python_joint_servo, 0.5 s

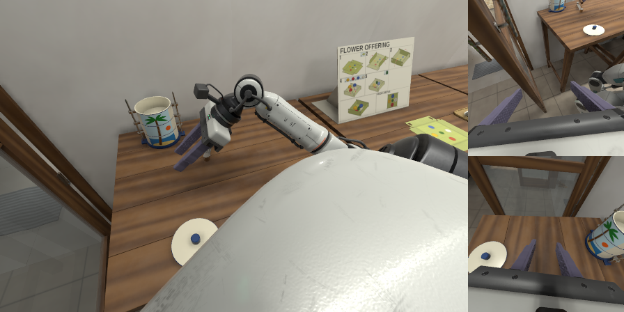R joints 9 49 4 120 -103 79 -23, 469 -248 918, 46 54 -70, 77 -64 1, 52. L joints -40 29 67 134 -81 95 -48, 262 370 914, 50 -50 -71, -71 -71 0, 128. Torso joints 327. Base. Head -50 45. Camera 122 -62 1298, 45 -54 -71, -77 -64 0
right.servo_j([0.161, 0.860, 0.073, 2.101, -1.792, 1.380, -0.405])
right.gripper.move(0.052)
left.servo_j([-0.692, 0.511, 1.169, 2.337, -1.414, 1.664, -0.843])
left.gripper.move(0.128)
torso.move(0.327)
base.move(0.000, 0.000, 0.000)
head.move(-0.876, 0.793)

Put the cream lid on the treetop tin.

right.servo_j([-0.111, 0.856, 0.186, 2.298, -1.604, 1.435, -0.680])
left.servo_j([-0.692, 0.513, 1.171, 2.338, -1.412, 1.665, -0.841])
head.move(-0.875, 0.793)
